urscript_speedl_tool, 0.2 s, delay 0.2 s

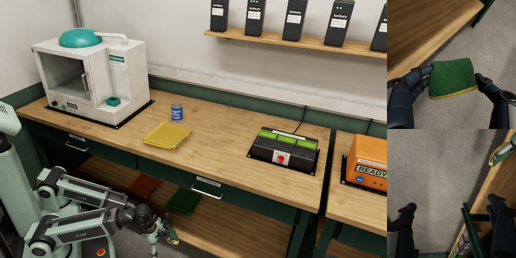R -141 1170 813, 28 96 1, 22 -8 97, 126, tips 0 -75 146, 12 74 147, -12 74 147. L -128 1432 1087, 61 79 -7, 17 -22 -96, 75, tips 0 50 145, 12 -42 147, -12 -42 147. Camera 1821, 0 54 84, 100 0 0

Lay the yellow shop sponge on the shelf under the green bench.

speedl(in_tool([0.000, -0.001, 0.002, 0.00, 0.00, 0.00]), a=5) # right
rq_move(0) # right
set_thumb([0.000, 0.000, 0.000]) # right
set_index([0.000, 0.000, 0.000]) # right
set_middle([0.000, 0.000, 0.000]) # right
speedl(in_tool([0.020, -0.182, 0.108, -0.21, 0.30, 0.48]), a=5) # left
rq_move(134) # left
set_thumb([0.000, 0.000, 0.000]) # left
set_index([0.000, 0.000, 0.000]) # left
set_middle([0.000, 0.000, 0.000]) # left
